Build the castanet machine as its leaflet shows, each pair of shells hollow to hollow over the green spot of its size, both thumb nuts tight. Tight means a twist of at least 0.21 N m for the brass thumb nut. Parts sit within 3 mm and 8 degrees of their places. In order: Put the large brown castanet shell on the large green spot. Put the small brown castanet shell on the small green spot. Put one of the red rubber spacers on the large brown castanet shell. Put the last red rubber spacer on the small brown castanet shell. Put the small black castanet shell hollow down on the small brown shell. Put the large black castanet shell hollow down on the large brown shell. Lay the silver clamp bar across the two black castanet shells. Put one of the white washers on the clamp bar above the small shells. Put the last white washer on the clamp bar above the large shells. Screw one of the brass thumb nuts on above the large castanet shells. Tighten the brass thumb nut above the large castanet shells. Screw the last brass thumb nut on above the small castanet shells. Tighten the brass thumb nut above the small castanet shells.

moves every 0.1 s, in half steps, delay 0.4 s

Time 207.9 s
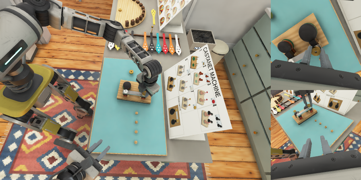C562 R485649270549557566580500440029e393604206 L528664336500600501555501417026e485616393

L500500500500618500500
L500500500500618500500
L500500500500618500500
L500500500500620500500
L500500500500620500500
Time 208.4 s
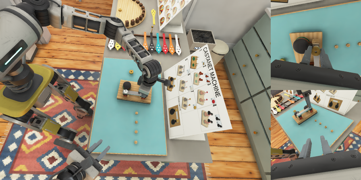C562 R485649270549557566580500440029e393604206 L528664336500600500452501412026e486612394

L500500500500618500500
L500500500500618500500
L500500500500618500500
L500500500500618500500
L500500500500616500500
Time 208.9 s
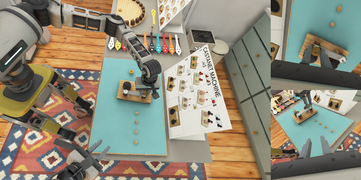C562 R485649270549557566580500440029e393604206 L528664336501600500400501503026e487609395

L500500500500604500500
L500500500500590500500
L500500500500574500500
L500500500500558500500
L500500500500534500500
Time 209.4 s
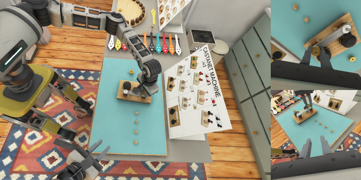C562 R485649270549557566580500440029e393604206 L528664336500600499454501589026e487607396

L500500500500514500500
hold
hold
L500500500500502500515
L500500500500502500509
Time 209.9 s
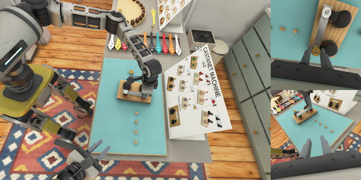C562 R485649270549557566580500440029e393604206 L528664336500600499511501599027e488606396

hold
hold
hold
hold
L500484500
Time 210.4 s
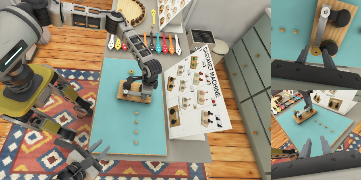C562 R485649270549557566580500440029e393604206 L528664336500600499512501599036e488606396

L500466502500498500500
L497454510500492500500
L491458521500482500505
L483478539502456500500e491502540
L479500553502428500500
L476516559500414500500
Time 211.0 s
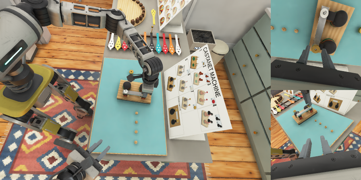C562 R485649270549557566580500440029e393604206 L528660336500600499511501599036e488604396

L478518561500410500500
L478520559500410500500
L476522557500410500500
L476524559500410502500
L476522559500410502500
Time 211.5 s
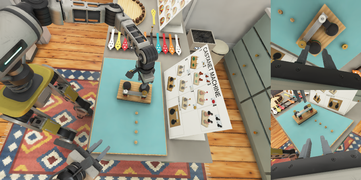C562 R485649270549557566580500440029e393604206 L523657348500600500458500591041e485604408

L476522557500410500500
L476522557500410500500
L478524557500412500500
L481526553500416500500
L483526545500426500500
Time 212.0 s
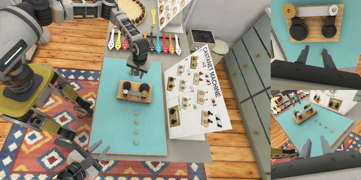C562 R485649270549557566580500440029e393604206 L517663364500600500405500530041e478607422

L486524537500438500500
L490522525500456500500
L493520516500472502500
L495514508
L500506502500496500500
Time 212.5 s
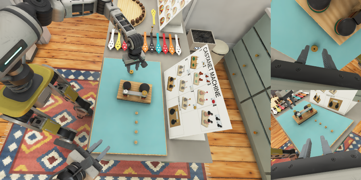C562 R485649270549557566580500440029e393604206 L512670377500600500410500457041e469608434

hold
hold
L500510500
L500522502
L502530502
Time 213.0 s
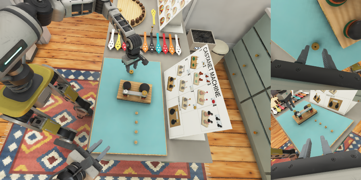C562 R485649270549557566580500440029e393604206 L510673381500600500419500441041e466609437

L502530502
L500524500
L500518500
hold
hold
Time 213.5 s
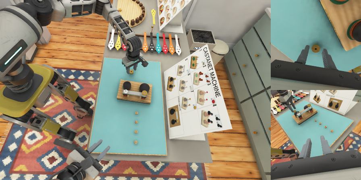C562 R485649270549557566580500440029e393604206 L511678381500600500419500441041e466610436

hold
L500500500500500500476
hold
hold
hold
hold
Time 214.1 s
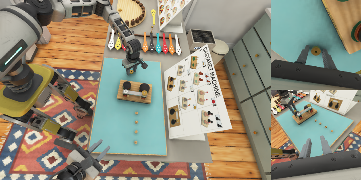C562 R485649270549557566580500440029e393604206 L511681381500600500419500441041e466612436

hold
L500482500
L500462498500498500500
L499450490500488500500
L497448480500472500500
L496452472500444500500
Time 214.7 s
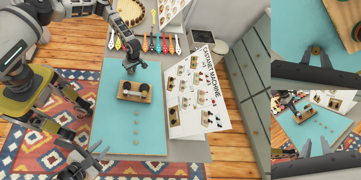C562 R485649270549557566580500440029e393604206 L511681381500600500419500441027e466612436

L494458466500420500500e519494481
L495466460500408500500e522496477
L495470456500406500500
L493476453500406502500
L493478451500406500500
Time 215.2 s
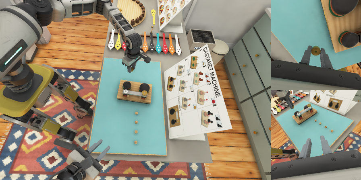C562 R485649270549557566580500440029e393604206 L510668376500600500440500420027e467609435

L493480451500406500500
L493482449500406500500
L493486451500408500500
L493488451500412500500
L493490457500422500500
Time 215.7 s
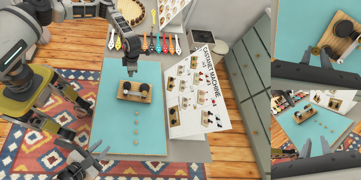C562 R485649270549557566580500440029e393603206 L508661364500600500522500402027e473610428

L494494466500436500500
L496500474500454500500
L497506482500472500500
L499506490500486500500
hold
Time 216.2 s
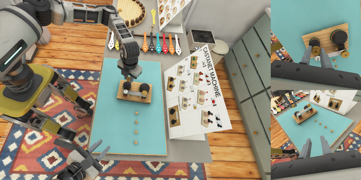C562 R485649270549557566580500440029e393603206 L506658352500600500584500446027e478614418

hold
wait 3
L497500488
L492502473
L488502463
L488502461
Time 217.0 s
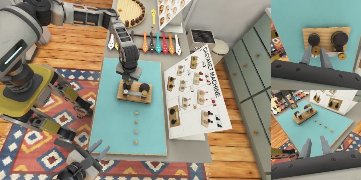C562 R485649270549557566580500440029e393603206 L506658348500600500593500463027e479615414

L492504469
L495504482
L497504492
L498506496
L500508498
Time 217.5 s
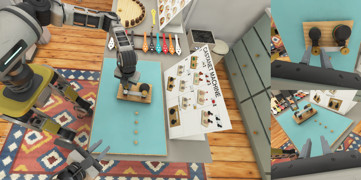C562 R485649270549557566580500440029e393603206 L504659342500600500593500463027e481617409

L500508500
L500506502
L500506502
L500506500
L500508500
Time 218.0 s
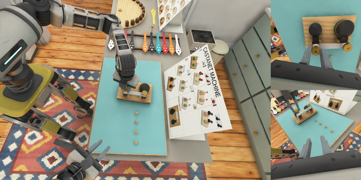C562 R485649270549557566580500440029e393603206 L503660339500600500593500463027e481617406

L500508500
L500506500
hold
L500502500
hold
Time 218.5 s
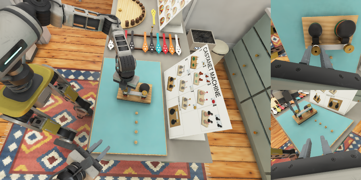C562 R485649270549557566580500440029e393603206 L503662339500600500593500462027e481618407

hold
L500502500500548500500
L500502500500596500500
L500502500500616500500
L500502500500616500500
L500502500500616500500
L500502500500616500500
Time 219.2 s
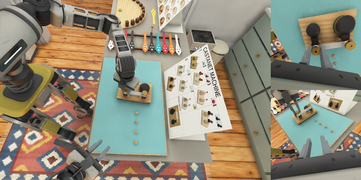C562 R485649270549557566580500440029e393603206 L503663339500600500582500442027e481618407

L500502500500616500500
L500502500500618500500
L500502500500618500500
L500502500500616500500
L500502500500616500500
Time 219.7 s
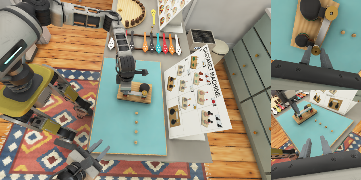C562 R485649270549557566580500440029e393603206 L503663339500600500489500401027e482614408

L500502500500616500500
L500502500500616500500
L500502500500618500500
L500502500500618500500
L500502500500616500500
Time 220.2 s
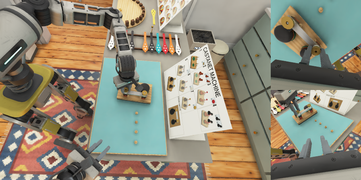C562 R485649270549557566580500440029e393603206 L503663339500600500407500462027e483610408

L500502500500616500500
L500502500500616500500
L500502500500616500500
L500502500500618500500
L500502500500618500500
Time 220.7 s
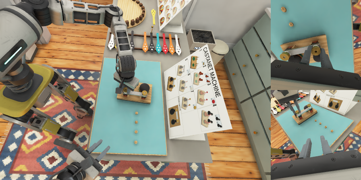C562 R485649270549557566580500440029e393603206 L503663339500600500423500563027e484608408

L500502500500616500500
L500502500500616500500
L500502500500612500500e502488502
L500502500500582500500
L500502500500550500514
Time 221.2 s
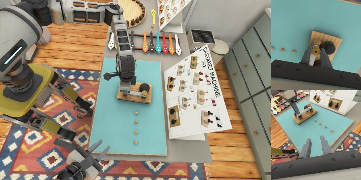C562 R485649270549557566580500440029e393603206 L503663339500600500519500598027e485605408

L500502500500524500509
hold
hold
hold
hold
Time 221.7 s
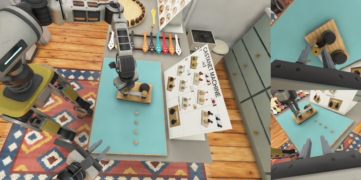C562 R485649270549557566580500440029e393604206 L503663339500600500580500560039e485603408

L500500500500450500500
L500500500500400500500
L500500500500378500500
L500500498500378500500
L500500498500378500500
L500500500500378500500
L500500500500378500500
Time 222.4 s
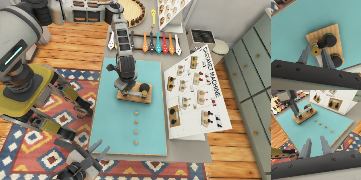C562 R485649270549557566580500440029e393604206 L503663339500600500556500583036e485604408

L500500500500378500500
L500502500500378500500e498506502
L500500500500378500500
L500500500500378498500
L500500500500380500500
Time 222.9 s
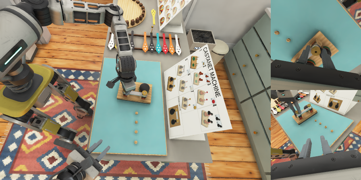C562 R485649270549557566580500440029e393604206 L503663339500600500449500586036e484607408

L500500500500380500500
L500500500500378500500
L500500500500378500500
L500500500500378500500
L500500500500378500500
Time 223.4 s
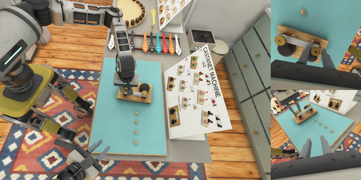C562 R485649270549557566580500440029e393604206 L503663339500600500400500492036e484609408

L500502500500378500500
L500500500500378500500
L500500500500378500500
L500500500500378500500
L500500500500378500500e498510496
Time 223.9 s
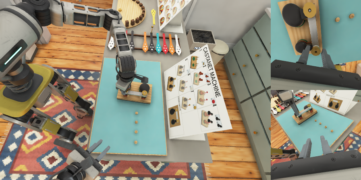C562 R485649270549557566580500440029e393604206 L503663339500600500464500407036e483613408

L500500500500378500500
L500500500500384500500
L500500500500416502500
L500500500500450500484
L500500500500478500500
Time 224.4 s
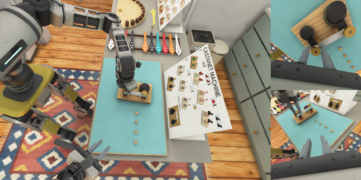C562 R485649270549557566580500440029e393604206 L503664339500600500568500427036e481617407

hold
L500500500500498500500
hold
L500500500500500500492
hold
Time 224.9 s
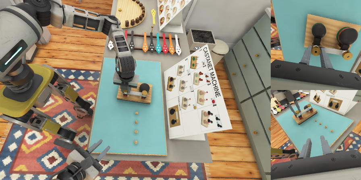C562 R485649270549557566580500440029e393604206 L503663339500600500599500484028e481619407

hold
L500500500500550500500
L500500500500600500500
L500500500500620500500
L500500500500622500500
L500500500500622500500
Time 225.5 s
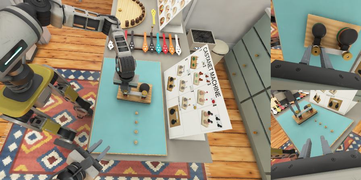C562 R485649270549557566580500440029e393604206 L503663339500600500598500482027e481619407

L500500500500622500500
L500500500500622500500
L500500500500622500500
L500500500500622500500
L500500500500622500500
